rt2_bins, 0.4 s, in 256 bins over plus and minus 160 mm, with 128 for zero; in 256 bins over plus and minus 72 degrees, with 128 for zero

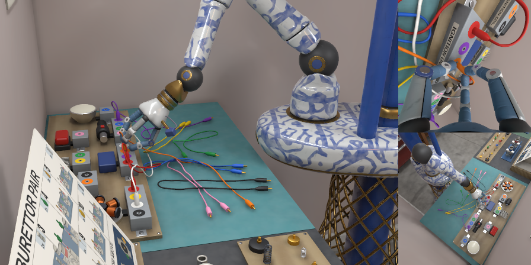R 603 153 896, 70 22 -68, 66 16 73, 16, tips 0 -27 146, 6 5 142, -11 8 144. Base. Camera 351 1390 1476, 4 -91 -41, -100 -4 1

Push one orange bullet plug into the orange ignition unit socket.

0 127 127 124 128 128 128 237 128 125 129 128 128 128 128 128 128 128 128 128
